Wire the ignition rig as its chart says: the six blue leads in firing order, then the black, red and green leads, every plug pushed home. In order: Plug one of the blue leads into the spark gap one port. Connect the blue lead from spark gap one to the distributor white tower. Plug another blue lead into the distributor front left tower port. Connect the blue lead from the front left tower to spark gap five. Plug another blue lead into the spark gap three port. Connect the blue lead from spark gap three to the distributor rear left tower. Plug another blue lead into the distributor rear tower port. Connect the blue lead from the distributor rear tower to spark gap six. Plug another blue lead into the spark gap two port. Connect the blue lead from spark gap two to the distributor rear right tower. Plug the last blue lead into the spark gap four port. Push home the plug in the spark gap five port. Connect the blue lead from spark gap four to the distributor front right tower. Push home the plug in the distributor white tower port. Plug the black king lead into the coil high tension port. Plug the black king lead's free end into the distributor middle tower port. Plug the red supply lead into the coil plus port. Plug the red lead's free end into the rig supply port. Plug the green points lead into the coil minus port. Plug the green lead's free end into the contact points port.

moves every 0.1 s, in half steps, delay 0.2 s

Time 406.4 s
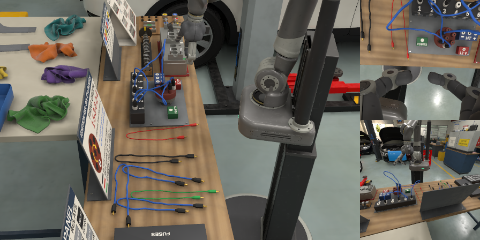C537 R512715640492599507490493599027t500474658i530624657m500525660r470625657e609619608

R507506418500512461500
R507506418499512463500
R508514415498514466500
R508526415498514472500
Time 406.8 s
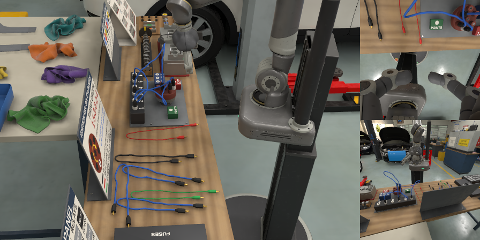C537 R514715623519598509498492600028t500474658i530624657m500525660r470625657e595617610

R508542415498512486500
R510556414498512496500
R512562414499512503500
R512566414500514504500
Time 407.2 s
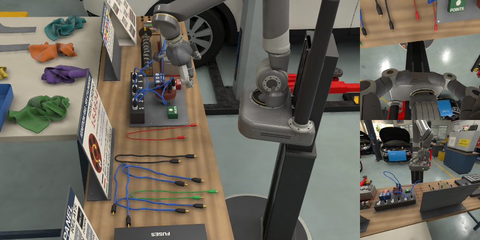C537 R516720604537593506506491599028t500474658i530624657m500525660r470625657e581618611

R510568414500514504500
R512568414498512505500
R510566414499512507500
R510566414501514506500
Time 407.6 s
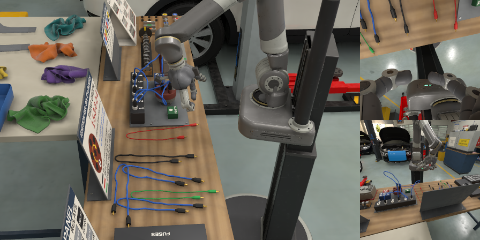C537 R518734585536593504516489598028t500474658i530624657m500525660r470625657e574620610

R510568414501514506500
R509568413501512506500
R512566414501512506500
R511566416499512507500
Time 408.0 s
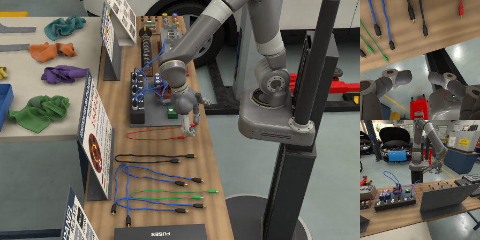C537 R520749567533594503526488596028t500474658i530624657m500525660r470625657e563623606

R507566429498512505500
R507562447499510503500
R504548470
R503530488499502503500
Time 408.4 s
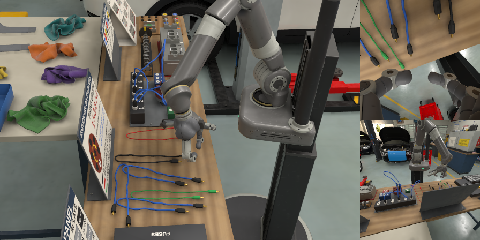C537 R522764549530595501534488593028t500474658i530624657m500525660r470625657e552628598

R501514497
hold
hold
R501502502
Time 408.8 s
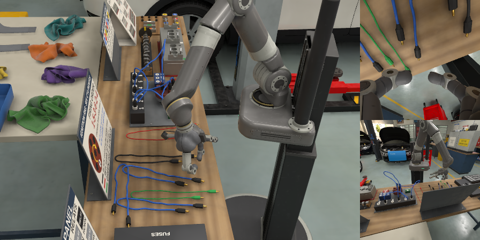C537 R523771544529596501536488592028t500474658i530624657m500525660r470625657e547632594

R501508502496500495500
R498516501494502487500
R496530502490502478500
R497540503487502471500
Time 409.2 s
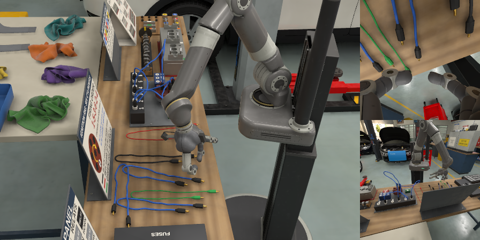C537 R523772545532595499536489592028t500474658i530624657m500525660r470625657e546632594

R496544506485504467500
R495544504485504467500
R499546503489502474500
R499544503492500482500
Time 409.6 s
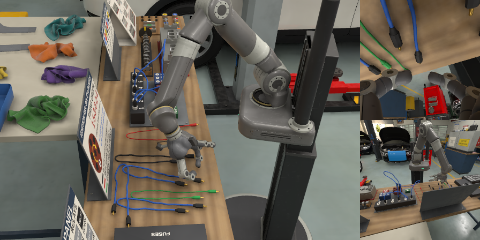C537 R523781545551585490536489593028t500474658i530624657m500525660r470625657e531642597

R501536502495502489500
R501530502
R501520502500500500500
R501510502
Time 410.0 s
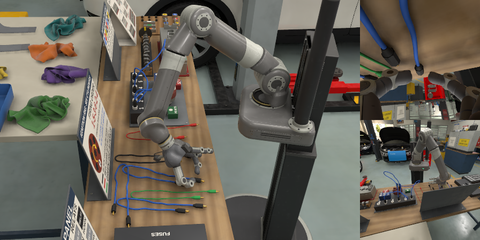C537 R523789545562577485535489593028t500474658i530624657m500525660r470625657e518655599

R500504500
hold
hold
Rt500503500m500497500
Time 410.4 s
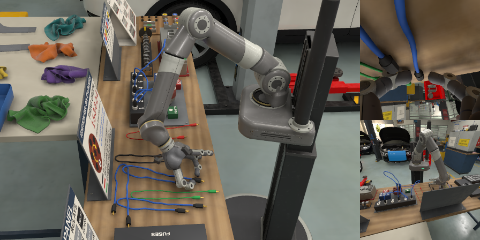C537 R523792546562577486535489593028t500474658i530625657m500525660r470625657e517657599

Rt500505500m500495500
Rm500495500
Rt500504500m500495500
Rt500503500m500495500
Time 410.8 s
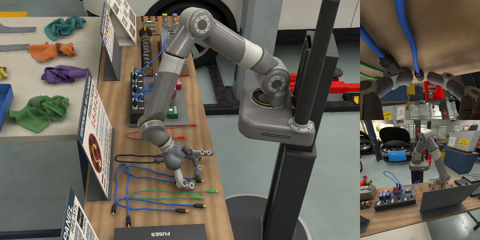C537 R523792545562577486535489593022t500476658i530625657m500522660r470625657e517657599

Rm500495500
Rt500503500m500495500
Rt500504500m500495500
Rt500501499m500497498
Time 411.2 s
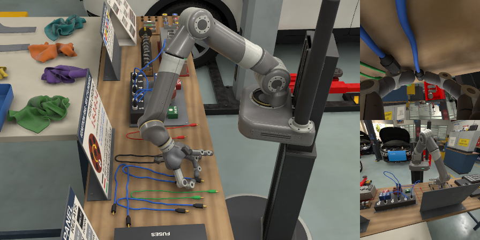C537 R523792545562578486535489593014t500479658i530625657m500516660r470625657e517657599

Rt500506496i500495504m500488493r500497503
Rt500511492i500493506m500480486r500493506
Rt500514491i500493506m500477485r500491508
Rt500514493i500492506m500478486r500492507
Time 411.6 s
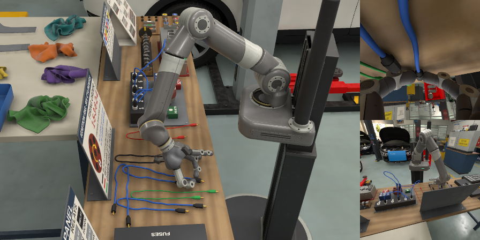C537 R523792545562577486535489593010t500481657i530623658m500514659r470624658e517657599

R500496500i500492506m500477486r500492506
R500492500t500514492m500476485r500492506
R500486500t500515492i500492506m500475484r500494504
R502480499i500492505
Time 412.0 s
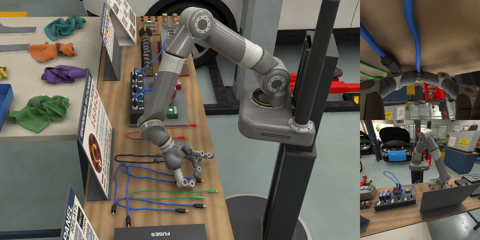C537 R523791546562578486535489593009t500482657i530617663m500514660r470612667e517657599

R501476497t500513493i500492505m500479487r500499501
R499478498t500509495i500492505m500484490r500499500
R500486500t500507497i500492505m500487493r500501499
Ri500492505r500501499
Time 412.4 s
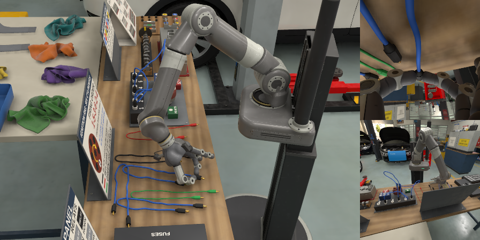C537 R523787545561578485535489593009t500482658i530607669m500514661r470606672e519654599

Ri500491504r500497502
hold
R500498500
R499488503t500507496i500498501r500499500
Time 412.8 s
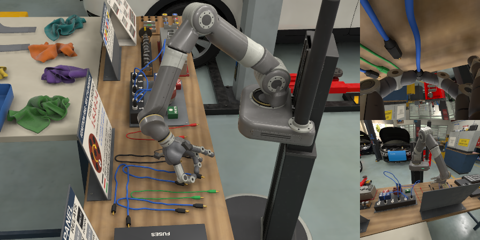C537 R523785545562577485535489593009t500482658i530597675m500514661r470605672e520653599

R498474505500498500500
R498452510498494501500
R498430514499492503500r500498501
R495414518501492502500t500508496m500486492r500496502
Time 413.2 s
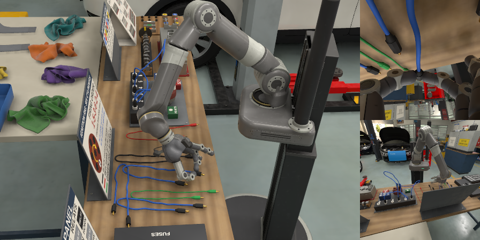C537 R523781546562577486534490593009t500482658i530594676m500514661r470602673e521651600

R496408520500490500500t500509495m500483490
R494410527499488503500t500511494m500481488
R494414536500490504500t500512493m500479486r500498501
R497424556501488506500t500514492m500477484r500498501e558458527
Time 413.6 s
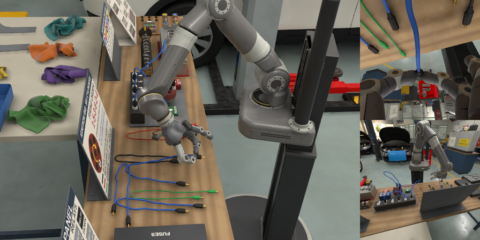C537 R521763550561579490528491596009t500482658i530594676m500514661r470599675e532640603

R498436573501488508500t500515491m500475483e561460529
R497446587502488510500
R498450593501488513500t500516490m500474482r500499500
R498450597502486514500
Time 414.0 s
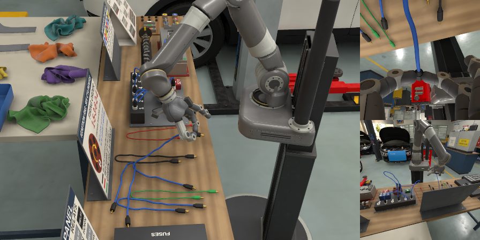C537 R520747564555583494521493598008t500482658i530594676m500514661r470597676e546630608

R499450599502486514500
R499454599502488514500r500498501
R497462600502488514500
R496476603502488514500
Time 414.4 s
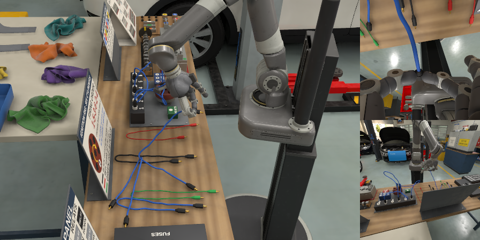C537 R520736585546589499512495599008t500482658i530594676m500514661r470596676e565622612

R496490605499488513500
R496504609499490513500
R494510610500490515500
R495514607500490515500
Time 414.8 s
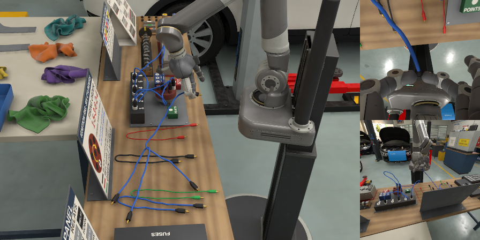C537 R519732608535594502504497600008t500482658i530594676m500513661r470594677e579619613

R495514607500490515500
R496514609499490518500
R496514609499490518500
R496514609498490516500
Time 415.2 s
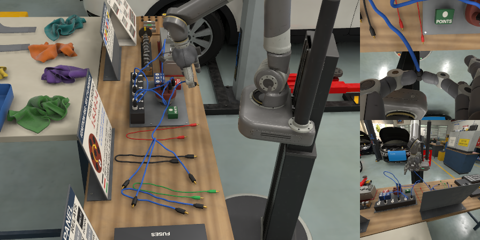C537 R517735631524597502497498600008t500482658i530594676m500513661r470594677e584618614

R495514607498490516500
R494514604498490516500
R493512597499488518500
R489510582497484519500
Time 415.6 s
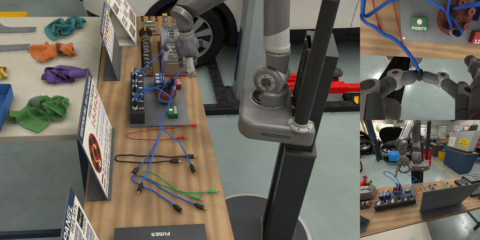C537 R516739655512599501489500599008t500482658i530594676m500513661r470594677e584618617

R485508568496480521500
R483506556496478521500
R481504550495476522500
R480504548494474520500
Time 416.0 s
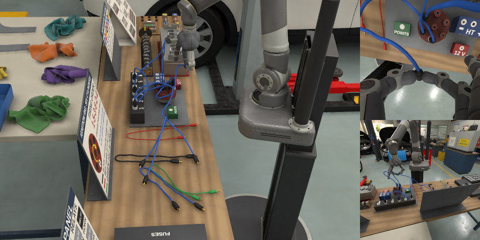C537 R513741672498600498476501597008t500482658i530594676m500513661r470594677e581619622

R480504548492474521500
R478504549490474522500
R480504548489476520500
R479506547488476518500
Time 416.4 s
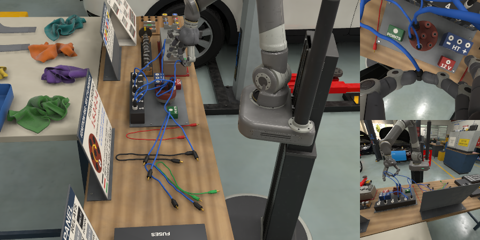C537 R508742682484598491456501590008t500482658i530594676m500513661r470594677e577620628

R477506541488474518500
R477506528487474519500e485522559
R476508515486474517500e489522558
R474508505485474515500
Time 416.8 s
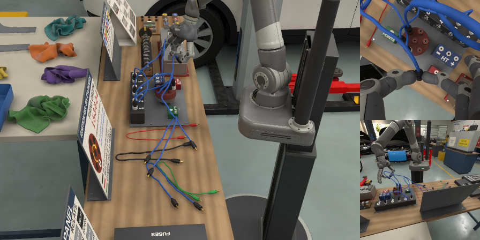C537 R503743692474594478439502579008t500482658i530594676m500513661r470594677e572624639

R473508499485474515500
R472510497482474514500
R474510496482474513500
R472510497482474513500
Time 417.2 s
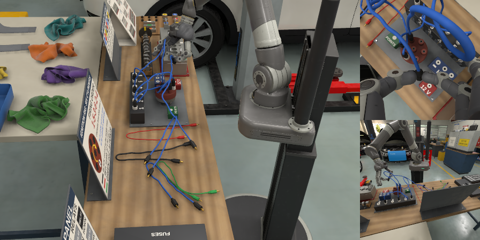C537 R497744692470587462424502565008t500482658i530594676m500513661r470594677e568629651

R472510497481476511500
R472510495481476511500
R471510493480474509500
R469508485481474506500
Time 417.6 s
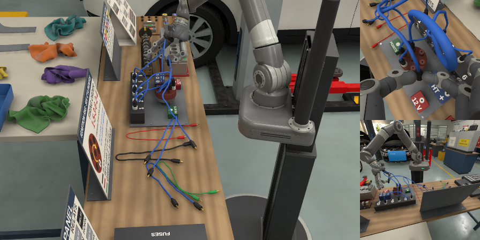C537 R491746691472578444412503548008t500482658i530594676m500513661r470594677e564638664

R469508475480474505500
R468508457480476505500
R468510449479480503500
R475518450486484502500
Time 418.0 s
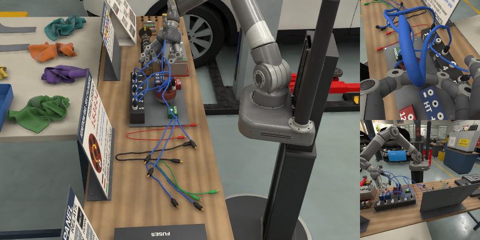C537 R485748686482568429404504529008t500482658i530594676m500513661r470594677e558649674

R486528458492490501500t500515491m500475484
R495534469496496500500t500513493i500499500m500479488r500497501
R499532478497498499500t500514492m500477486r500497501
R501524487t500516490i500501500m500475483r500497501
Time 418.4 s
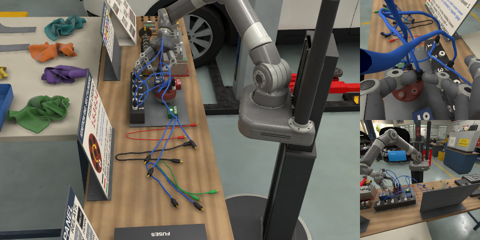C537 R480752677488561421402505519008t500482658i530594676m500513661r470598675e552656677

R499514494i500501500r500499500
Rt500513493i500498501m500480487r500497501
Rt500509495i500496502m500485491r500496502
Rt500509496i500498501m500486492r500498501
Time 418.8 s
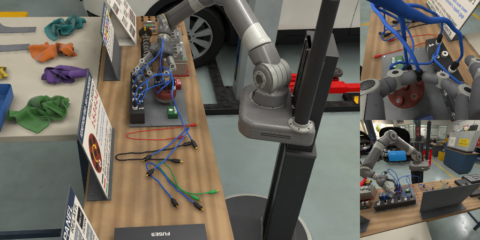C537 R480757674489560421402506518008t500482658i530595676m500513661r470594676e550658678

Rr500501500
Ri500502499
R502500499
R503504501497504499500
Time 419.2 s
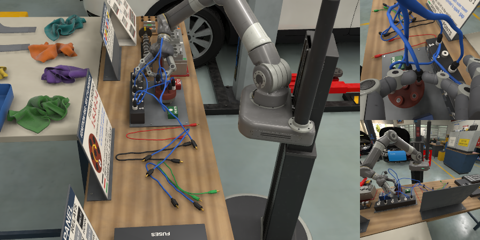C537 R480757674489560421402506518008t500482659i530592678m500513661r470592677e550658678

R503510501497508497500
R503512501
R502510499
R500510500
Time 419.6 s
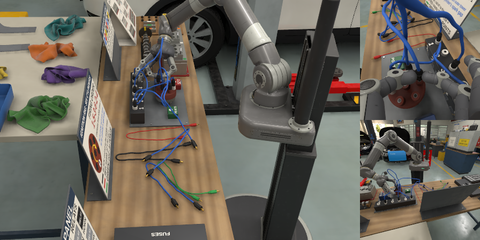C537 R481758674487559420403507521008t500482659i530594677m500513661r470593677e551658679

R500510500
R500510500
R500510500
R500506500
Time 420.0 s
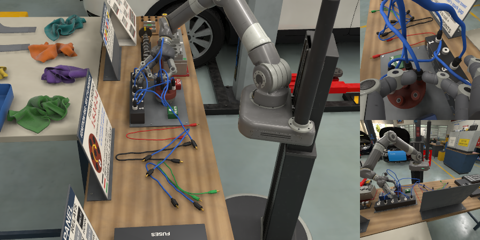C537 R481761674487559420403507521008t500482659i530594677m500513661r470593677e550659679

Rt500510494i500501499m500483490r500501499
Rt500512493m500481488
Rt500513492m500479486
Rt500516491i500501500m500475484
R500508500t500517490m500473482r500501500
R497514499
R497518499
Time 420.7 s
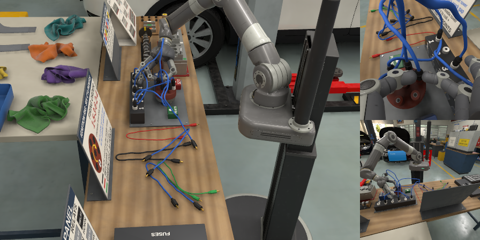C537 R481761674487559420403507521008t500482659i530595676m500513661r470594676e550660680

R498518501
R500522500
R499524498
hold
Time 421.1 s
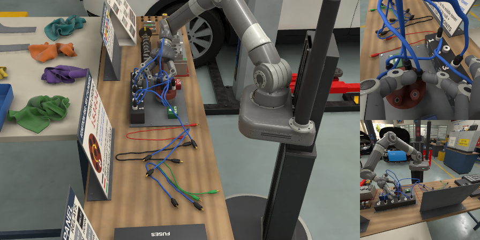C537 R481763674487559420403507522008t500482659i530595676m500513662r470595676e549661680

hold
R497516499
R497512499
R497508499
R497504499
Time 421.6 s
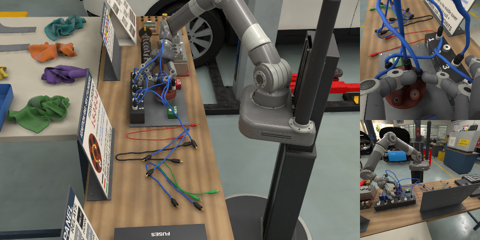C537 R481764674487559420403507522008t500482659i530595676m500513661r470595676e549662680

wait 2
Rt500510495m500484491
Rt500501499m500498499
Rt500499500m500501500
R499504498t500497500m500503500
R499502498t500496500m500504500
Rt500492500i500507497m500509499r500506497
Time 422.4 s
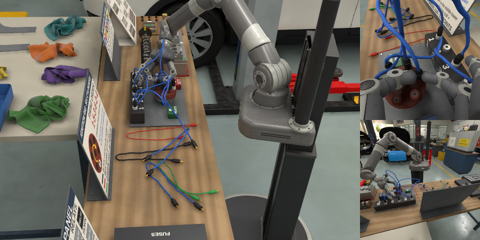C537 R481764674487559421403507522009t500481659i530595676m500513662r470594677e549661680

Rt500484501i500517491m500515499r500513493
Rt500478502i500522486m500519500r500525485
Rt500479502i500520487
Rt500481501i500514490m500508501r500537474
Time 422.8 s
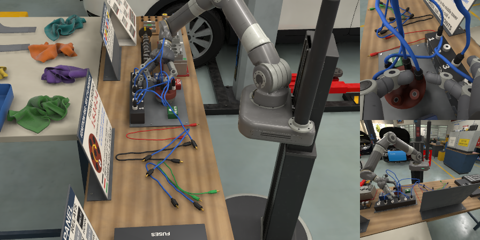C537 R481764674487559421403507522024t500475659i530601673m500521661r470595676e549661680

Rt500482501i500509493r500540470
Rt500483500r500543467
R498502501t500482502i500502498r500545463
R499498503r500547459
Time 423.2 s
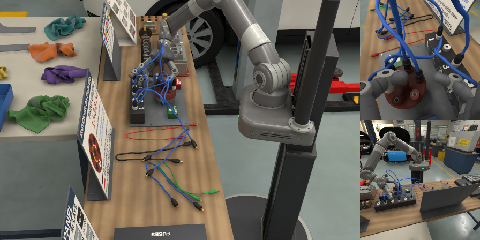C537 R481764674488559420403509522046t500466657i530623659m500535662r470595677e549661680

R499488507501500506500t500482503i500502498r500549456
R501472517t500481504i500503497r500550453
R503458525r500533465
R507446541t500489502r500511486
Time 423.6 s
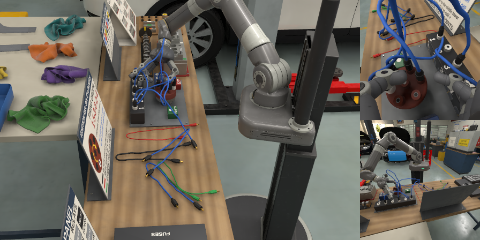C537 R481763675488559420403510522050t500462658i530622659m500535662r470612667e549661680

R515438557t500494501r500504495
R511434569t500506500r500502497
R511428578t500513499r500505494
R516422585t500513498
